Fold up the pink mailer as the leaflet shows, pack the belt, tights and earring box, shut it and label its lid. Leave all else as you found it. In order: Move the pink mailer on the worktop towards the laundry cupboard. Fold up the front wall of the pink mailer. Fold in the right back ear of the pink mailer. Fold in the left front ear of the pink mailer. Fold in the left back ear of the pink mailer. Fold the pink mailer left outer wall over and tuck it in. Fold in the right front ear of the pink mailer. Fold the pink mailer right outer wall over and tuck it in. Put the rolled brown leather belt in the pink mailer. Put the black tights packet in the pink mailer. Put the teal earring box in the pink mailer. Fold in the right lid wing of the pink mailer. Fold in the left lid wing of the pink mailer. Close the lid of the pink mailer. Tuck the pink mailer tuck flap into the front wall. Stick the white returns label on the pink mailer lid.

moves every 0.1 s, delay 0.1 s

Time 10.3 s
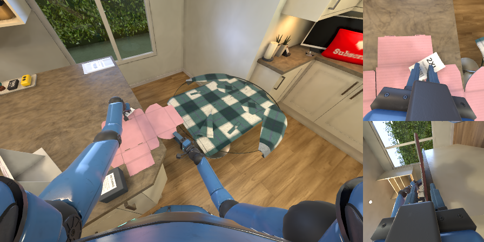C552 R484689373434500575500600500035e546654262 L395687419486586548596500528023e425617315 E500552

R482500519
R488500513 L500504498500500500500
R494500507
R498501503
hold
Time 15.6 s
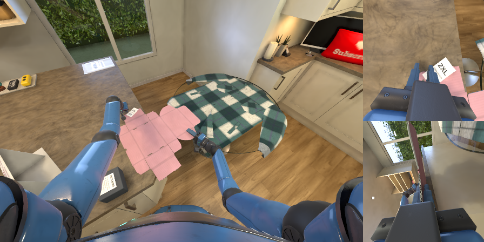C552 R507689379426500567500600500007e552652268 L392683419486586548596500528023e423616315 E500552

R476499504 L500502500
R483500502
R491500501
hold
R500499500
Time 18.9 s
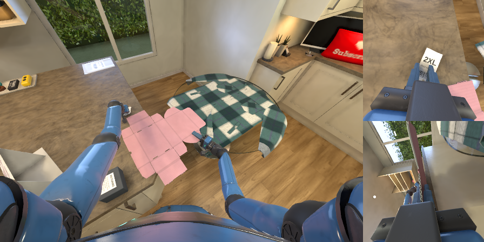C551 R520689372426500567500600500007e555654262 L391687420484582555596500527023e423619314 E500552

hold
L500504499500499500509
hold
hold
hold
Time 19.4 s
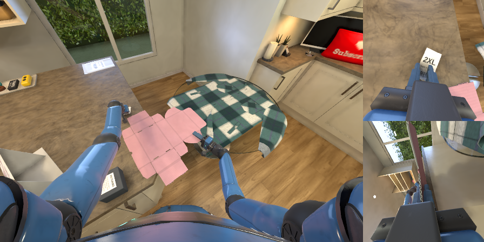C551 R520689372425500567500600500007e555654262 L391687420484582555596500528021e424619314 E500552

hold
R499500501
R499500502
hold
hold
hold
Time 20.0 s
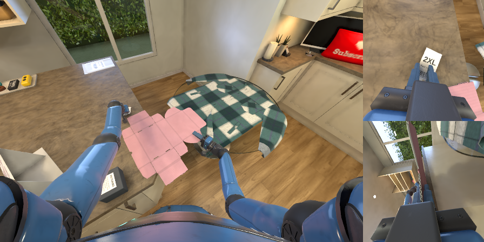C551 R520689373425500567500600500007e555654262 L391687420484582555596500528021e424619314 E500552

L502503499500506500500
L504502498502512500500
L504501496503515500500
L504501495502516500500
R500500500 L504501495502517500500
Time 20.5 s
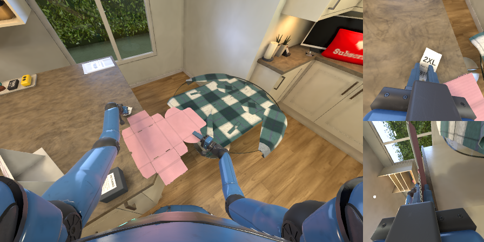C552 R520689372425500567500600500007e555654262 L393687418495580560600500508022e422623309 E500552

L504501496503518500500
L504501496503518500500
L504501495502517500500
L504501495502515499500
L503501496502514499500
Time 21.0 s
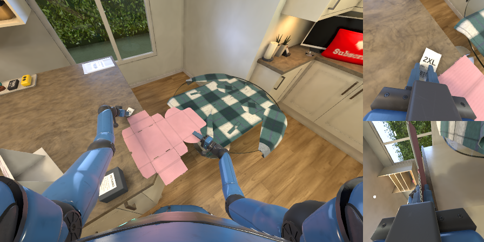C552 R520689372425500567500600500007e555654262 L395687416515576563597500477021e417623308 E500552

L503502497501512500500
L502501497500509500500
L501498498500506499500
L501492499500502500500
L501480498500498500500
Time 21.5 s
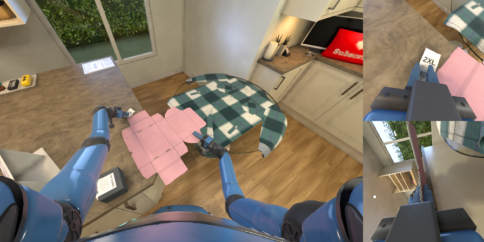C552 R520689372425500567500600500007e556654262 L396686415523576561593500464022e415620309 E500552

L501473495500495500500
L501480496
hold
hold
L499500501
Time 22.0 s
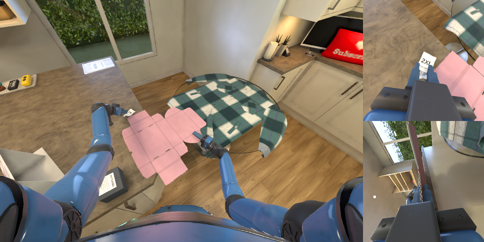C551 R520689373426500567500600500007e555654262 L396678414521576562595500468022e417626305 E500552

hold
hold
hold
L500498499
hold
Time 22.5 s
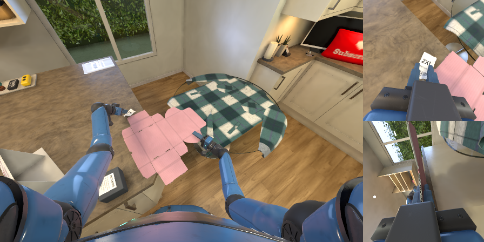C552 R520689372426500567500600500007e555654262 L396678414521576562595500468022e417626305 E500552

L500500500500499500500
hold
hold
R504496497 L500477497503496500500
R507493494 L500455493506491500500
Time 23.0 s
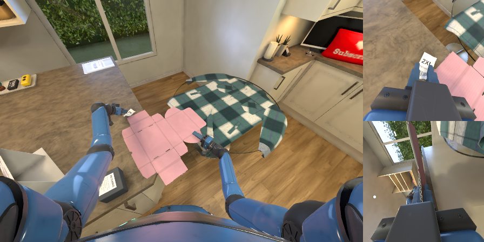C552 R521688372426500567500600500007e556654260 L396674413519574564596501472022e418628303 E500552

R509492493501500501500 L501448486507489500500
R510490493 L501450481508489500500
R515482497501499502500 L500451479508490500500
R519475502501498502500 L500452479507490500500
R521471504500497501500 L499453479507489500500
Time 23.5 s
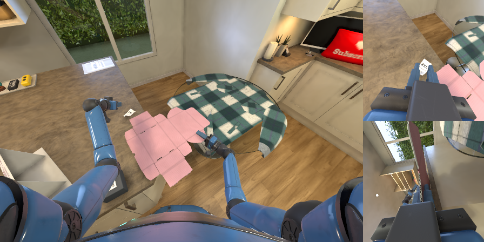C551 R527682370425498566499600501007e556655258 L396649405506566575599503490022e423638294 E500552

R522470504500497500500 L500453479507489500500
R522470504500497501500 L500452478507489500500
R522470503500498501500 L500451477508489500500
R521470503501498501500 L501451477508489500500
R521469503501497501500 L500451478507490500500
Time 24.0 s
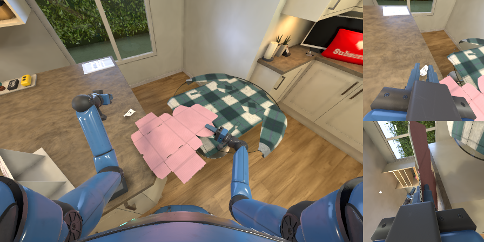C552 R540664372421498561499600501007e560654262 L395621391487553584599503513022e427643287 E500552

R520468504500497501500 L500452479507490500500
R519469504500497501500 L500452479507489500500
R518468503 L500452478507489500500
R518467502501498502500 L500455479507490500500
R516467502500497502500 L500471487504493500500
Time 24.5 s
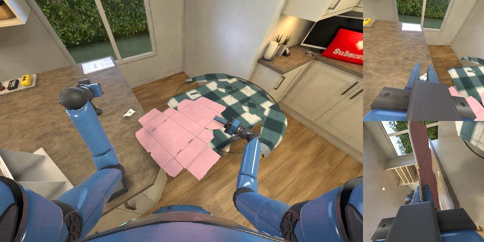C552 R551647373417497556498600502007e565652268 L395595379470542586595500533022e427640292 E500552

R516466502500497501500
R514466502500497501500 L499499500
R514466503501497501500
R513465502501497501500
R512465501500497501500
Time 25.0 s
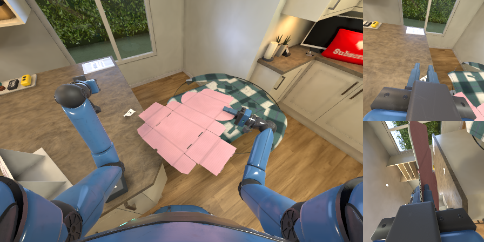C552 R559628374414496551497600502007e572648276 L395593378468541585594500535022e427639293 E500552

R512465501500497501500
R512464501501497501500
R511464501501498501500
R511465502500498501500
R511465502500497502500
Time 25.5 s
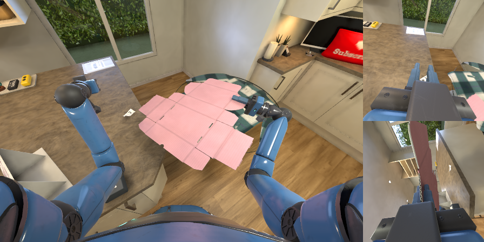C552 R564611375411496546497600502007e577643283 L395592378468541585594500535022e427639293 E500552

R512464501500497502500
R512465501500497501500
R511467501500498501500
R506479500500499501500
hold
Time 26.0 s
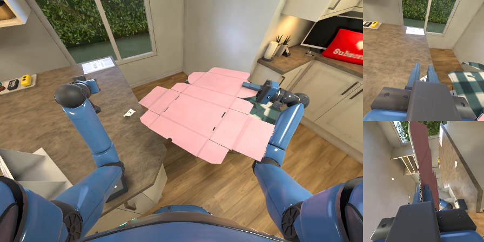C552 R571593376409495541495600502007e586634293 L395592378468541585594500535022e427639293 E500552

R500499500
hold
R500498500 L500498500501500500500
R500494500501500504500 L500488502503500501500
R500490499503500507500 L499478503504500502500
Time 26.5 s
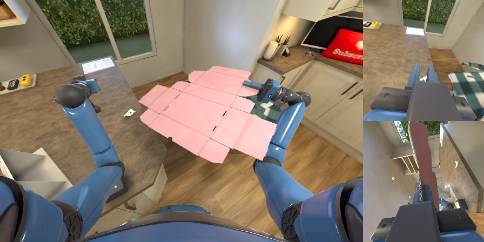C552 R571591376409493541493600503007e586634293 L395590379468539586594500535022e427638294 E500552

R500489499503500508500 L499474503504500502500
R500489500503500508500 L499475503504500502500
R500493500 L499484502503500501500
hold
L500500499
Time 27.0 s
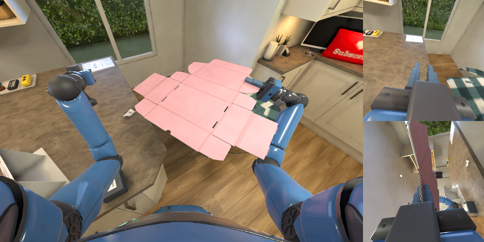C552 R571587376410483541484599507007e585634292 L395581380467534588594500535022e425634299 E500552

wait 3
R500499499
hold
R500499499
hold
hold
B498502500
B493506500
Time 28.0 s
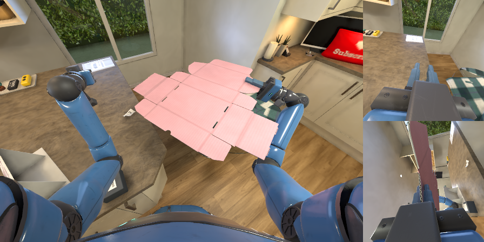C552 R571587376410483541484599507007e585634292 L395581380467534588594500535022e425635298 E500552

B486512499
B478518498
B471524498
B466528498
B462531498
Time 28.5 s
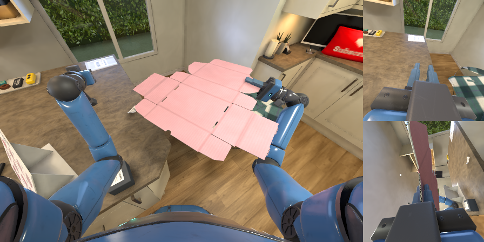C552 R571587376410483541484599507007e585634292 L395581380467534588594500535022e425635298 E500552

B460534498
B459535497
B459535497
B460533497
B463531498
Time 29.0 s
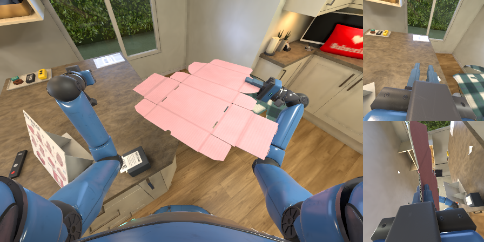C552 R571587376410483541484599507007e585635292 L395581380467534588594500535022e425635299 E500552

B467527498
B473523498
B479518498
B486511499
B493505500
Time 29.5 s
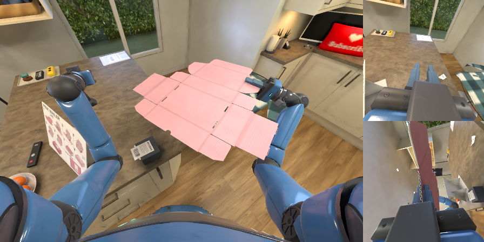C551 R571587376410483541485599507007e586635293 L395581380467534588594500535022e426635299 E500552

B498502500
B498504499
B495507499
B492510499
B489513498
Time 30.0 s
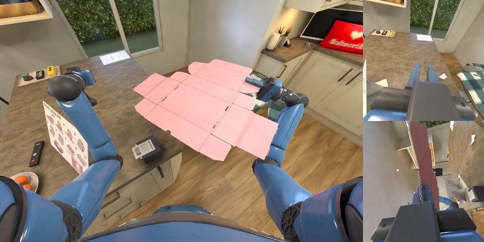C552 R571588376410483541484598507007e584634291 L395581380467534588594500535022e424634298 E500552

B487517497
B485520497
B483523496
B481525495
B480527495
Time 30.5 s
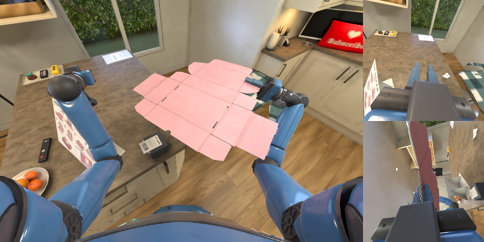C552 R571587376410483541484599507007e585634292 L395581380467534588594500535022e425635298 E500552

B477530495
B475533495
B473535494
B472537494
B471539494
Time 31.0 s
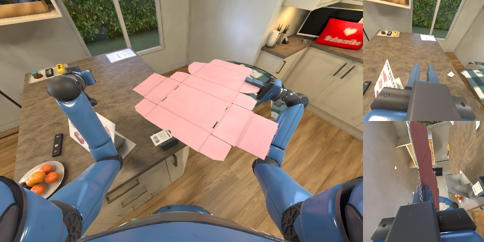C552 R571587376410483541484599507007e585634292 L395581380467534588594500535022e425635299 E500552

B470541493
B468542493
B467543493
B467544492
B466546492
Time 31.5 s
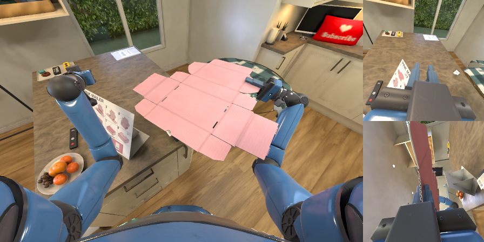C552 R571587376410483541484599507007e585634292 L395581380467534588594500535022e425635299 E500552

B465546493
B465546492
B465546492
B465547492
B465547492
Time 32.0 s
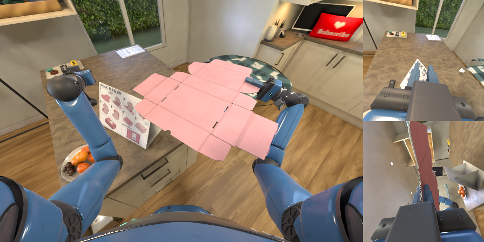C552 R571587376410483541484599507007e588634294 L395581380467534588594500535022e427635300 E500552

B466546492
B466545493
B467544493
B467543493
B469542493
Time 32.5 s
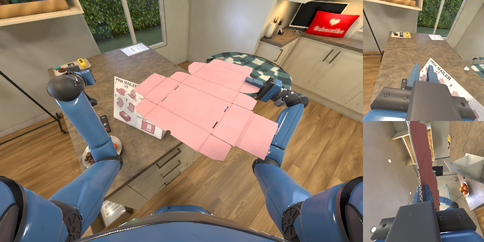C552 R571587376410483541484599507007e585634292 L395581380467534588594500535022e425635299 E500552

B470541493
B471538493
B472536494
B474534494
B476532495
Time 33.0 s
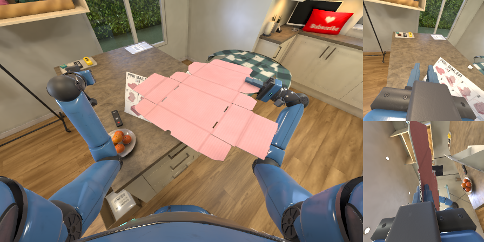C552 R571587376410483541484599507007e587635294 L395581380467534588594500535022e427635300 E500552

B478530495
B480527495
B482524496
B484521497
B486519497
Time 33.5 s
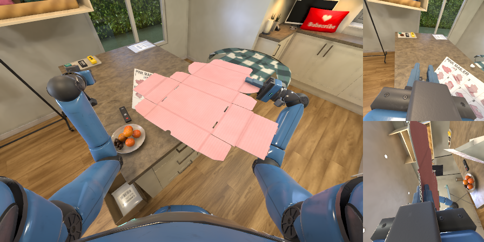C552 R571587376410483541484599507007e586635293 L395581380467534588594500535022e425635299 E500552

B488516497
B490512498
B493509499
B495506499
hold
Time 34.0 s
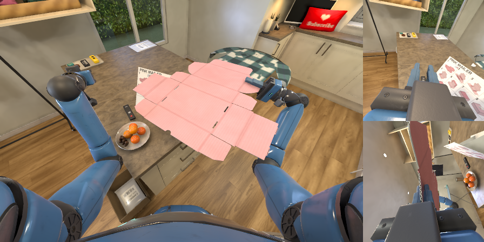C551 R571587376410483541484599507007e586635293 L395581380467534588594500535022e425635299 E500552

B498503499
B496510499
B492519498
B488526496
B485533495
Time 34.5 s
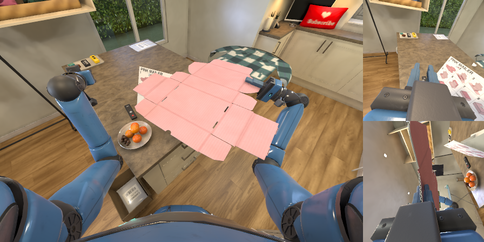C552 R570588376410482541484598507007e584634292 L394581380467534588594501535022e424634298 E500552

B482539495
B480543494
B479545493
B479546493
B480545494
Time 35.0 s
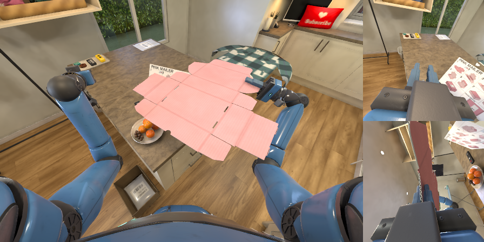C552 R571587376410483541484599507007e585634292 L395581380467534588594500535022e425635299 E500552

B481543494
B483539495
B485533496
B488526496
B491518497
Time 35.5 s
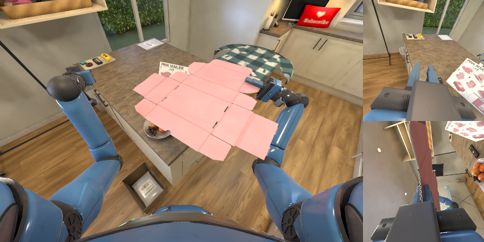C551 R571587376410483541485599507007e588635294 L395581380467534588594500535022e428635300 E500552

B496509499
hold
B500502499
B500505499
B501507499
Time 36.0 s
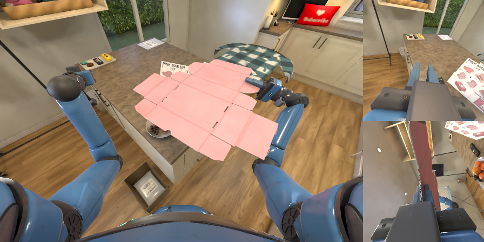C552 R571588376410483541484598507007e584634292 L395581380467534588594500535022e424635298 E500552

B501508499
B501509499
B501510499
B501509499
B501507499
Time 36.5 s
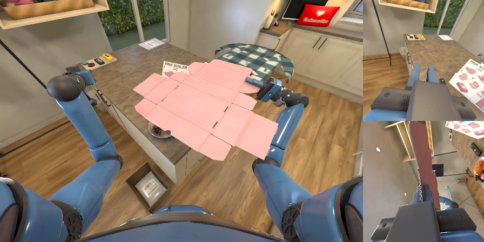C552 R571587376410483541484599507007e585634292 L395581380467534588594500535022e425635299 E500552

B501505499
hold
hold
hold
hold
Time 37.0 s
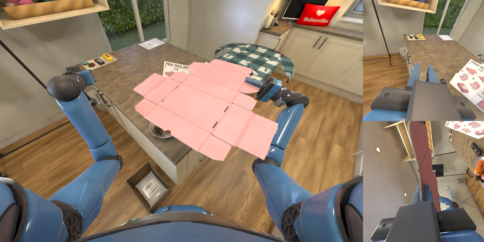C552 R571587376410483541484599507007e585634292 L395581380467534588594500535022e425635299 E500552

hold
hold
hold
hold
hold
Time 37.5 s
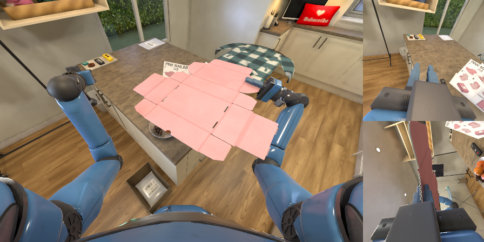C552 R571587376410483541484599507007e585634292 L395581380467534588594500535022e425635299 E500552

hold
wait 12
B499501500
B494505500
B486511499
B477518499
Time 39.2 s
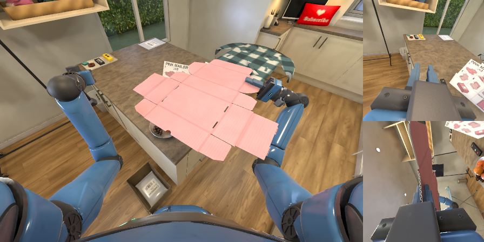C552 R571588375410483541484599506007e583634290 L395581380467534588594500535022e423634296 E500552

B471524499
B465528499
B461531499
B458533499
B458534498
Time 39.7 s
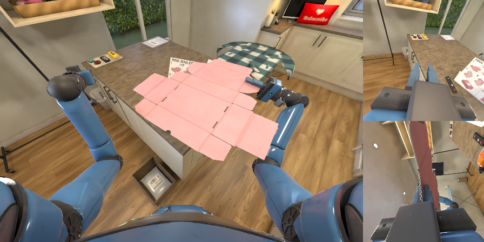C552 R571587376410483541484599507007e584635290 L395581380467534588594500535022e423635297 E500552

B460533498
B463530499
B466527499
B472522499
B479517499
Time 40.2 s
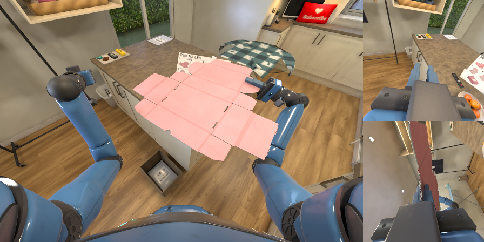C551 R571587376410483541484599507007e585635292 L395581380467534588594500535022e425635298 E500552

B488510500
B495505500
B499506499
B498515499
B496526498
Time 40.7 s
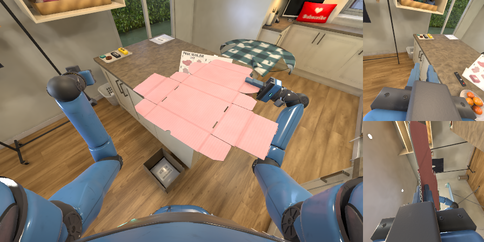C552 R570588376410483541484598507007e583634292 L395581380467534588594500535022e423635298 E500552

B493536498
B492544497
B491549497
B491551496
B492551496
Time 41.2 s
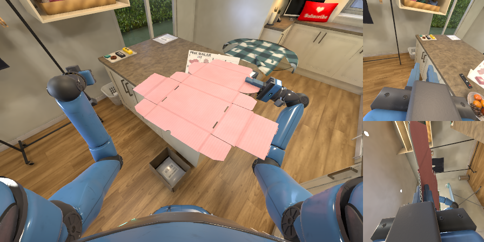C551 R571587376410483541485599507007e583635292 L395581380467534588594500535022e423635299 E500552

B493549496
B493545497
B493539498
B494531498
B496521498
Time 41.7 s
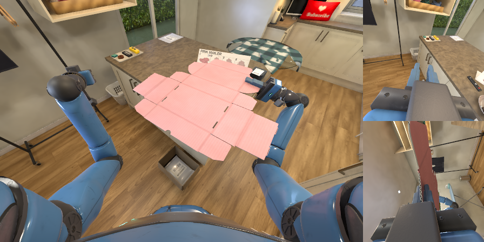C552 R571587376410483541485599507007e585634292 L395581380467534588594500535022e425635298 E500552

B498511499
B501506500
B507512499
B514524498
B520536498
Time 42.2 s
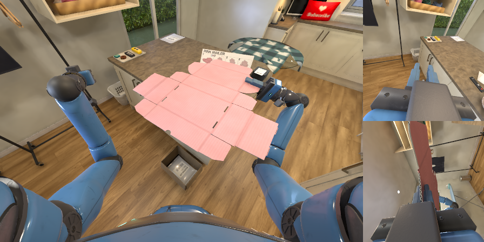C551 R570587376410482541484598507007e583635293 L394580380467533588594500535022e423635299 E500552

B524545498
B527552498
B528554498
B528552497
B526547496
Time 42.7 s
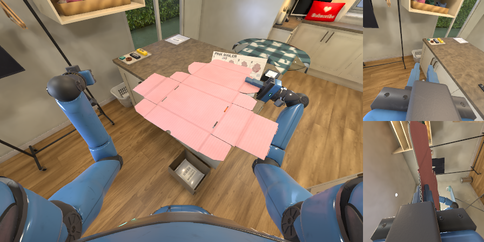C552 R571587376410483541485599507007e584634293 L395582380467534588594500535022e424635300 E500552

B522540497
B517531498
B511520499
B505509500
B502504500
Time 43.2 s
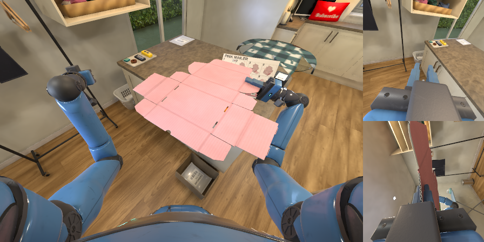C552 R571587376410483541485599507007e587634291 L395582380467534588594500535022e427634298 E500552

B504505500
B508509499
B512514499
B516519499
B519523499
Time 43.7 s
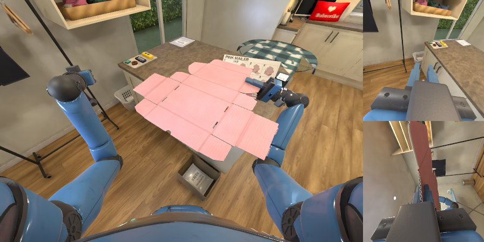C551 R571587376410482541484598507007e582635294 L395580380467533588594500535022e422635301 E500552

B522526498
B524529497
B526532497
B528534497
B531536497
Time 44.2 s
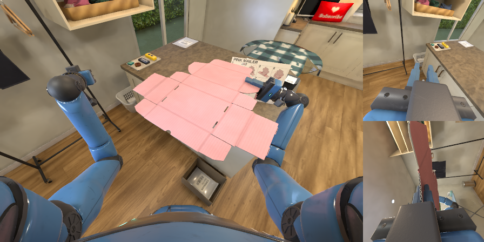C551 R571587376410483541484598507007e583635294 L395581380467533588594500535022e422635301 E500552

B532539497
B533541497
B534541496
B535541496
B534541497
